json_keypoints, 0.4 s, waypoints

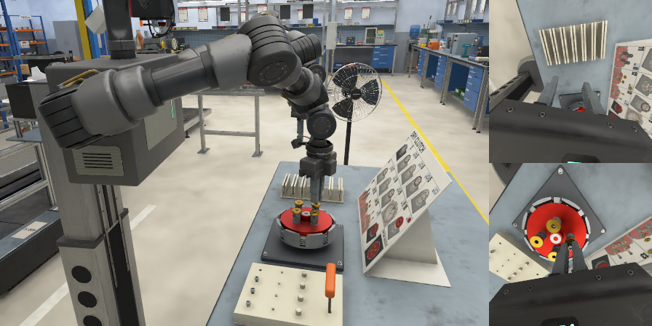R 542 19 139, 0 0 -100, 55 84 0, 9. L 520 277 222, 0 0 -100, 90 -43 0, 46. Base. Camera 493 -869 575, -15 92 -36, 99 15 -2
{"right": {"points": [542.3, 18.7, 259.0, 534.0, 6.6, 139.1, 549.6, 30.5, 139.0]}, "left": {"points": [520.2, 276.9, 342.4, 549.7, 262.9, 222.4, 490.6, 291.1, 222.4]}, "base": [0.0, 0.0, 0.000]}

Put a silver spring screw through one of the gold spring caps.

{"right": {"points": [541.9, 19.5, 255.7, 535.9, 11.0, 135.7, 546.9, 27.7, 135.7]}}
